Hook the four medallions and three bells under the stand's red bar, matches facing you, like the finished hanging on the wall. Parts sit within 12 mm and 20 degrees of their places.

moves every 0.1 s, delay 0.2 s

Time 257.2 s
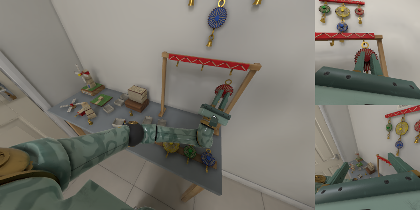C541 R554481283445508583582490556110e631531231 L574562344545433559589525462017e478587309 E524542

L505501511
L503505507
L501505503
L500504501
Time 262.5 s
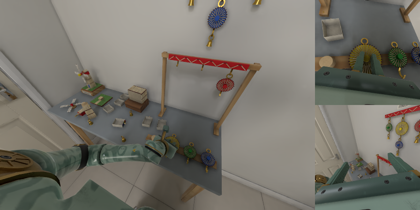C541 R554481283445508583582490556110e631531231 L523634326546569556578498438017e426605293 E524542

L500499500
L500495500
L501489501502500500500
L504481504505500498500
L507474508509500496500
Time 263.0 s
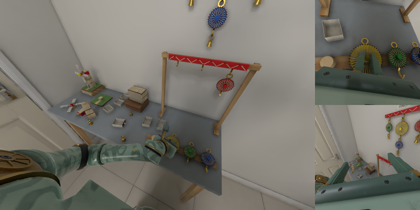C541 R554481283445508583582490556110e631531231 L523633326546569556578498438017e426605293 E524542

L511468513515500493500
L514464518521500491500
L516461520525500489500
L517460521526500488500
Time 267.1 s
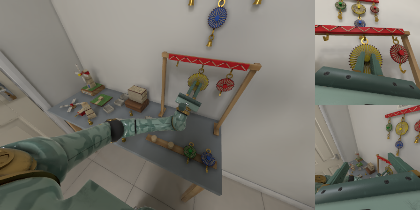C541 R554481283445508583582490556110e631531231 L551562363546432557588525459017e456590313 E524542

hold
L500499499
hold
L499499498
L497500495
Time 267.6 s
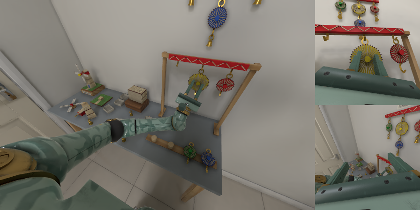C541 R554481283445508583582490556110e631531231 L551562363546432557588525459034e456590313 E524542

L495501489499500501500
L494504484497500502500
L493510479493500503500
L494517475488500505500e483512490
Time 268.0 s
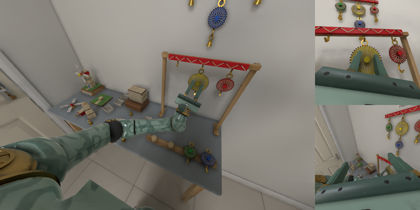C541 R554481283445508583582490556110e631531231 L550562362546432557588526459034e454591313 E524542

L495525475483500507500e483514487
L497532475479500509500e486516483
L498536475477499510500e489517481
L498537474476499511500
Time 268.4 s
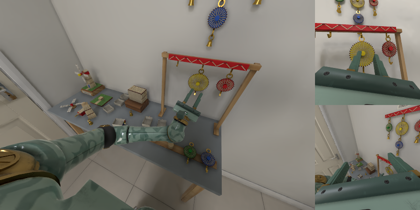C541 R554481283444508583582490556110e631531231 L547569352551446567586525455034e447596309 E524542

L498538474476500511500
L498538474476500511500
L498538474476499511500
L497538472475499511500
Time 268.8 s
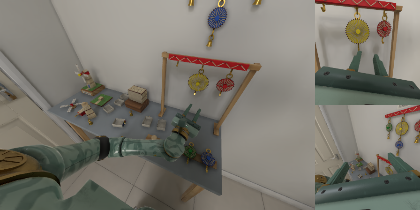C541 R554481283444508583582490556110e631531231 L547585341557481580582521447034e443603300 E524542

L497539471475500511500
L497539471476500512500
L496538471476500512500
L496537470475499511500e511511476
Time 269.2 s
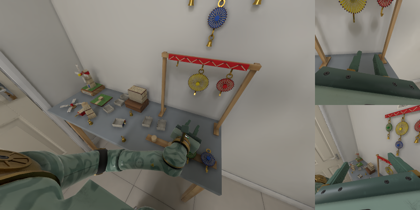C541 R554481283445508583582490556110e631531231 L546602329556519580580513441034e445610290 E524542

L496535471476499510500
L497529474480500509500
L497523479485500507500
L497515486490500505500
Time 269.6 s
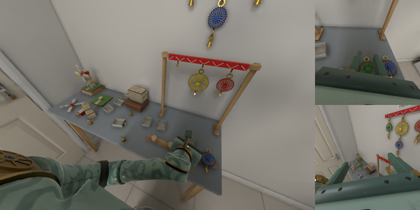C541 R554481283445508583582490556110e631531231 L544617317550554568578504438034e449614280 E524542

L498509493494500503500
hold
hold
hold
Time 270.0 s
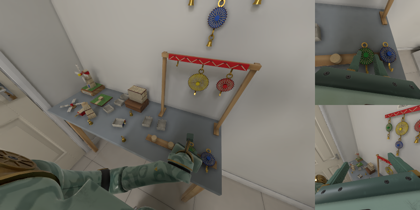C541 R554481283445508583582490556110e631530231 L544625311546568557578500437034e452616274 E524542

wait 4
L503505504
L505511508500499499500
L507516510
L507518510500500498500
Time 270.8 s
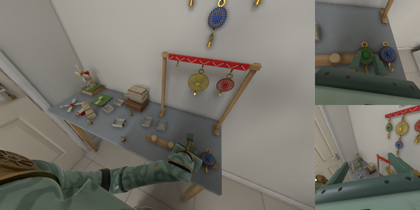C541 R554481283445508583582490556110e631531231 L544626312546568557578500437034e452616275 E524542

L504515507
L501510503
L500504500
hold
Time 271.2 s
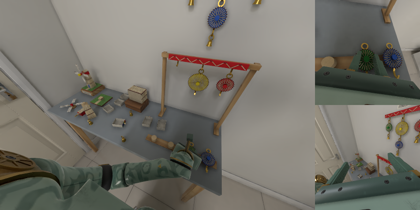C541 R554481283445508583582490556110e631530231 L547633316547567557578498438034e451615278 E524542

hold
hold
L500500500500500500479
hold
hold
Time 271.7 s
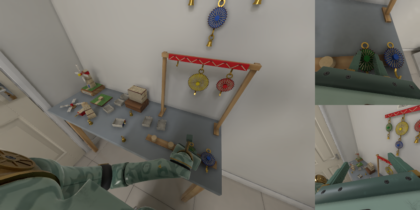C541 R554481283445508583582490556110e631531231 L547634316547567557578498438034e451615278 E524542

hold
L500497500
L499492500501500500500
L498485504503500499500
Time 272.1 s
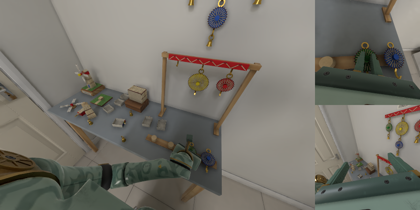C541 R554481283445508583582490556110e631531231 L547634316547567557578498438017e451615278 E524542

L497477510507500497500
L493470518512500495500
L490464525518500492500
L488460531523500490500
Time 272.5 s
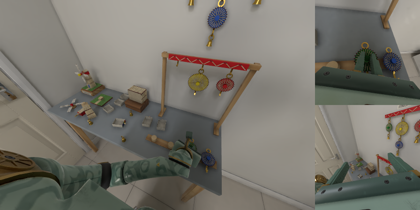C541 R554481283445508583582490556110e631531231 L546626319549562562578501438017e450614279 E524542

L486458535526500489500
L485459536526500488500
L484459535527500488500
L484458534528500488500
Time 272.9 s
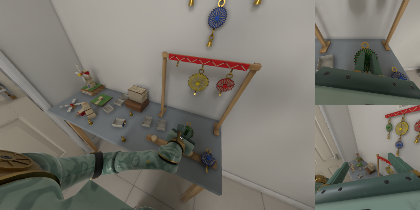C541 R554481283445508583582490556110e631531231 L540610332555531578579510440017e441611288 E524542

L484459533527500489500
L484459533527500489500
L483458532527500488500
L482459531527500488500
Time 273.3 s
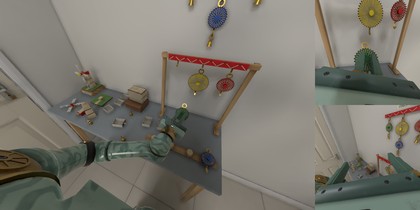C541 R554481283445508583582490556110e631531231 L534594344557495582582518445017e431604296 E524542

L482459530527500488500
L483461528526500489500
L485465524523500491500
L488473518518500493500
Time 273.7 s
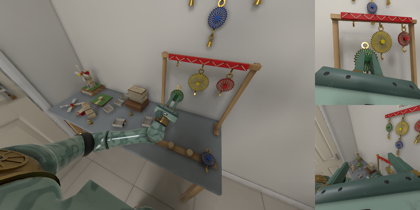C541 R554481283445508583582490556110e631531231 L526575359551450570586525455017e427598302 E524542

L492481512512500494500
L495489506506500496500
hold
L499499500
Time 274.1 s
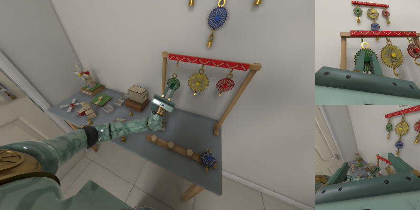C541 R554481283445508583582490556110e631530231 L522566366546432557588526461017e429594308 E524542

hold
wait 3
L500500499501500500500
hold
hold
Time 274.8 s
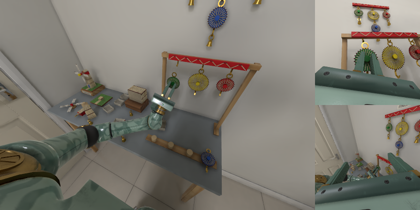C541 R554481283445508583582490556110e631531231 L521564367545430556589525461017e430594308 E524542

hold
L500493502
L501486505499501500500
L503480509
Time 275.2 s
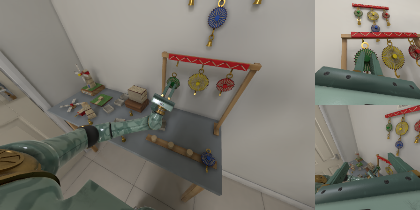C541 R554481283445508583582490556110e631531231 L521564367545430556589526461017e430594308 E524542

L504478511499501501500
L506485512
L505494513
L504502510
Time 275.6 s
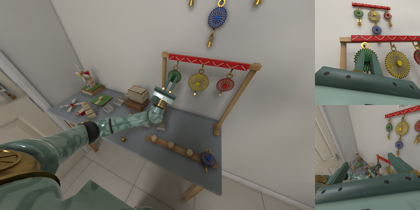C541 R554481283445508583582490556110e631531231 L523556371546431556588526460017e430591311 E524542

L503505507
L502505503
L501503501
L500502500
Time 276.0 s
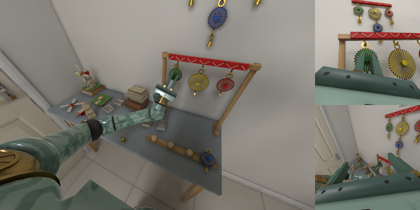C541 R554481283445508583582490556110e631530231 L524557375546431556588526460017e433590313 E524542

hold
hold
hold
L500500499500501500517
hold
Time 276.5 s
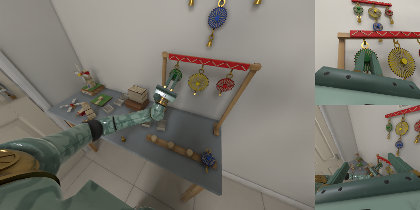C541 R554481283445508583582490556110e631531231 L525558375546431556588526460017e434590313 E524542

L499499500
L499499500
L499499498
L498499494
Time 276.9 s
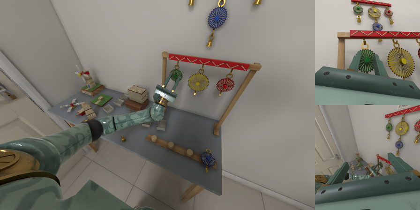C541 R554481283445508583582490556110e631531231 L525558375547431556587526459034e434590313 E524542

L497501488499500501500
L497505482497501502500e487501496
L501510476495502505500
L507517473492504510500
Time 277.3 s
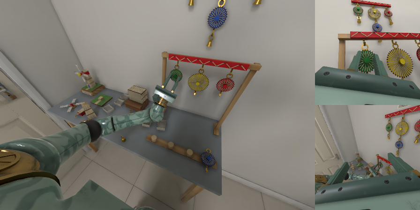C541 R554481283445508583582490556110e631531231 L524558372547432556587526459034e432591312 E524542

L514524471488506514500
L519530469484507517500
L522533469483508519500
L524535468483508519500e496495503
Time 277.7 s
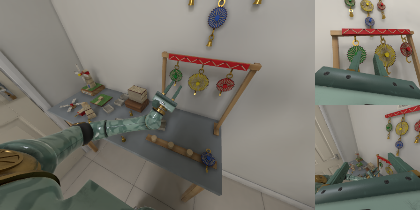C541 R554481283444508583582490556110e631531231 L526564363556443560582531453034e425591309 E524542

L524535468483508520500
L524536468482509520500
L523536467482509520500
L522536466482509520500
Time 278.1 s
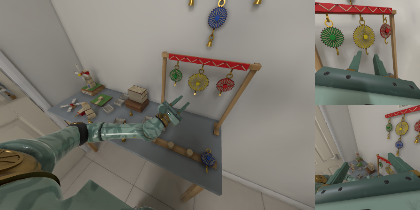C541 R554481283445508583582490556110e631530231 L535578350574475563567537436034e423590309 E524542

L521536466482508520500
L521536465482508520500
L520536465482508520500
L520535465481508520500
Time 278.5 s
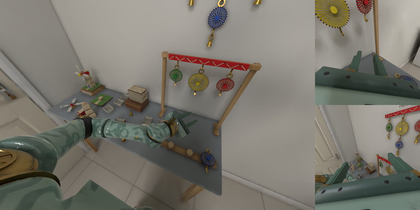C541 R554481283445508583582490556110e631530231 L547595334583518552545534417034e429586315 E524542

L519535464481509520500
L518534463481509520500
L516531466483508519500
L514527469485507517500
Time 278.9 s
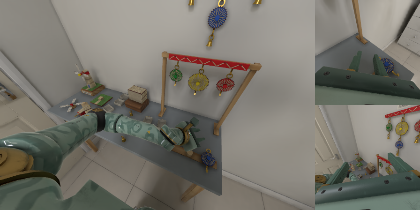C541 R554481283445508583582490556110e631530231 L555611319578553533526520406034e442581320 E524542

L511520476488505513500
L507513484492503509500
L503507491495502505500
L501502496
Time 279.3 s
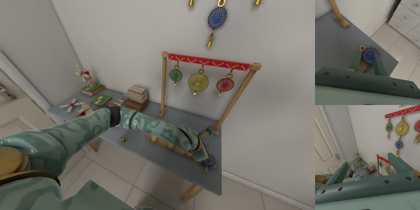C541 R554481283445508583582490556110e631530231 L561622308566574513514506401034e457577322 E524542

hold
hold
hold
L504506500
L508513499
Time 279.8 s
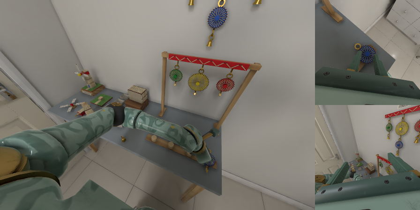C541 R554481283445508583582490556110e631530231 L563624304562578507511500401034e460576322 E524542

L511519499
L511521499500501499500
L507516499
L502510500500500500500
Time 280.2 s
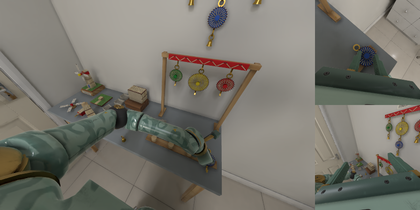C541 R554481283445508583582490556110e631530231 L566629304562578507511500401034e463578320 E524542

hold
L500501499
hold
hold
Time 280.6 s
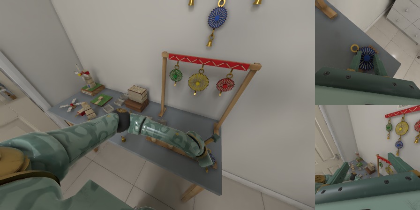C541 R554481283445508583582490556110e631530231 L568634304562578506510500401034e464581318 E524542

L500499500500500500479
hold
hold
hold
hold
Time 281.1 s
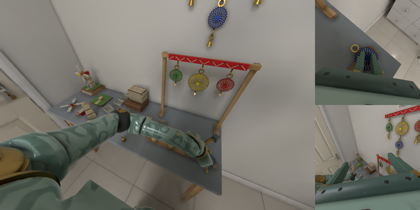C541 R554481283445508583582490556110e631530231 L568634304562578506510500401017e464581318 E524542

L499496500
L499492501501500499500
L498487505503500498500
L497483510507500497500
L495480517512500495500
L494480523517500492500
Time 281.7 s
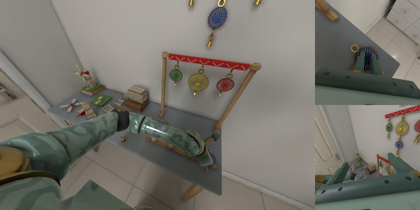C541 R554481283445508583582490556110e631530231 L567631305563577508510502401017e463580319 E524542

L492481529521500490500
L490482531523499490500
L489482532524499490500
L490482532525500489500
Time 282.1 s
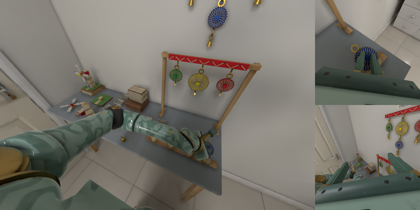C541 R554481283444508583582490556110e631531231 L565623314570567524512523403017e457579321 E524542

L490482531525500489500
L489482531524500489500
L489481531524500489500
L489481530525500489500
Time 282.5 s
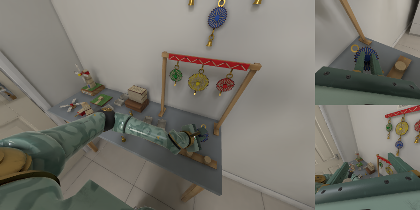C541 R554481283444508583582490556110e631531231 L561617326578546543517550415017e448582320 E524542

L489481529525499489500
L488481528524499489500
L488481527524500489500
L488482527524500489500
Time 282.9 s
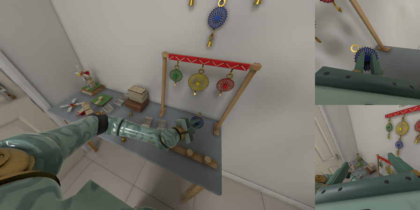C541 R554481283445508583582490556110e631530231 L556608341582512555529575441017e440585318 E524542

L489484523521500491500
L491486518518500492500
L494489512513500494500
L497493507508500497500
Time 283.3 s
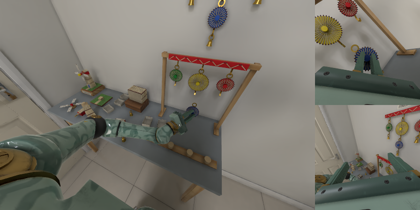C541 R554481283445508583582490556110e631530231 L551601352582481555541585468017e437588315 E524542

L498496504504500499500
hold
hold
hold
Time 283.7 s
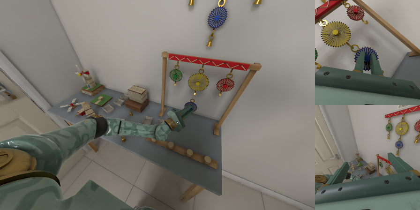C541 R554481283445508583582490556110e631530231 L549597356580470552546587479017e438587316 E524542

L502495502501500500500
L504490506
L506487510501501499500
L507488513
L506494513
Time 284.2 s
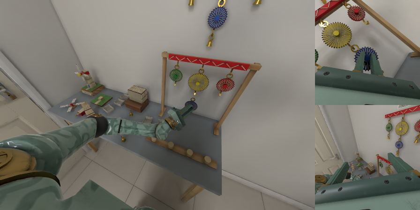C541 R554481283445508583582490556110e631530231 L550595358580469551546587481017e439586317 E524542

L505499511
L503503507
L502505504
L501505502
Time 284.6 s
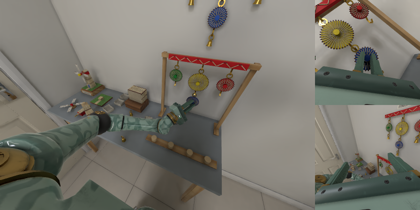C541 R554481283445508583582490556110e631530231 L552593363580468550546586481017e442584318 E524542

L500504501
hold
hold
hold
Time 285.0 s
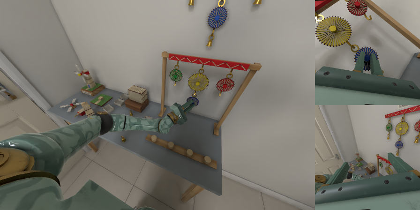C541 R554481283445508583582490556110e631530231 L553595364580468550546586481017e444585318 E524542

L500499500500500500514
hold
hold
hold
L499500498
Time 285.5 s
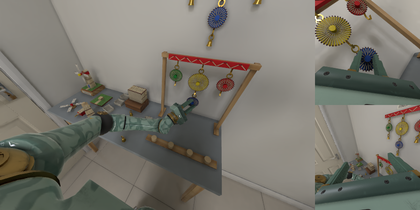C541 R554481283445508583582490556110e631530231 L553595364580468550546586481031e444585318 E524542

L497500494
L492500490500499499500
L484500487498497498500
L473502487496494495500
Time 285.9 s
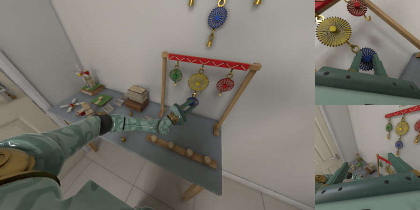C541 R554481283445508583582490556110e631530231 L552595363580468550546586481031e443585318 E524542

L461504490494490492500
L451505496491485489500
L443506501489482486500e471517476
L438508504488481485500
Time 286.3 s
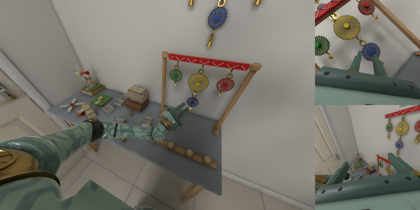C541 R554481283444508583582490556110e631530231 L539596358571466561556581480031e434590313 E524542

L435509505488480484500
L435509505488479484500
L435510505488479484500
L435510504488479484500
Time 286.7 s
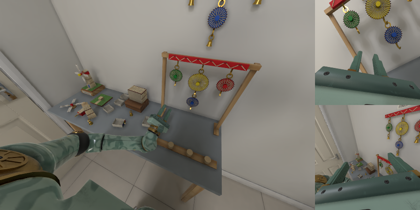C541 R554481283444508583582490556110e631531231 L516599360548466581574566484031e422597302 E524542

L435511504488479484500e481507474
L435511503487479484500e482505476
L435511502487479484500
L434512502487479484500
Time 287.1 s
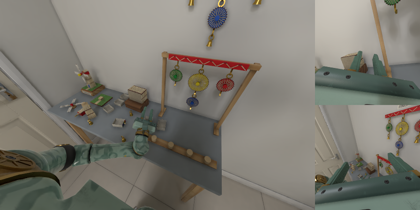C541 R554481283444508583582490556110e631531231 L486605362511477597590543500031e413601291 E524542

L435513501488479485500
L435513501488479485500
L435513500488478484500
L436513499487478484500e489499481
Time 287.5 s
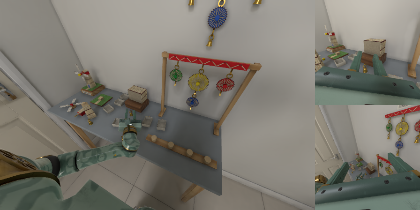C541 R554481283444508583582490556110e631530231 L459610362479497598595524521031e405601280 E524542

L436514499487479484500
L437513499487479484500
L438513498487479485500
L438514497487479485500
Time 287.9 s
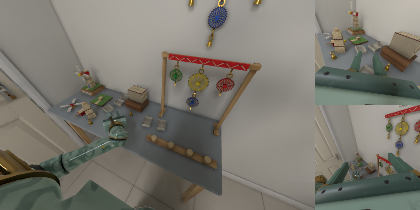C541 R554481283444508583582490556110e631530231 L432615362455523586589509545031e399600272 E524542

L438514496487478484500
L442513496488479485500
L450511496489482487500
L461509496491486490500
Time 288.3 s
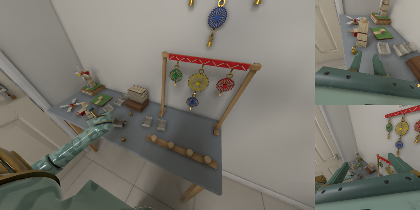C541 R554481283444508583582490556110e631530231 L409620361442546567576501565031e397600267 E524542

L474506497494490493500
L485504499497494496500
hold
L499500499
